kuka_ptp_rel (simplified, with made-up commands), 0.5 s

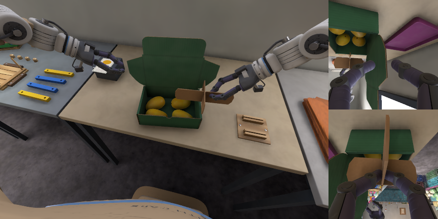R joints 98 23 -102 67 -51 38 -37, 493 -74 143, -6 66 -74, -100 -9 0, 0, tips 0 -7 145, 0 6 146. L joints 106 62 -112 88 -31 32 -19, 519 289 182, 37 -70 -61, 88 47 0, 26, tips 0 21 146, 0 -21 147. Torso joints 444. Base. Head 13 52. Camera 100 18 526, 59 14 -80, 22 -97 0

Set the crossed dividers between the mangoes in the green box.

R: PTP_REL {A1 -1.02, A2 -16.89, A3 -0.24, A4 -11.94, A5 1.90, A6 -0.18, A7 3.56}
R: GRIP(0.2)
L: PTP_REL {A1 0.04, A2 -0.01, A3 0.02, A4 0.13, A5 -0.03, A6 -0.12, A7 0.07}
L: GRIP(26.0)
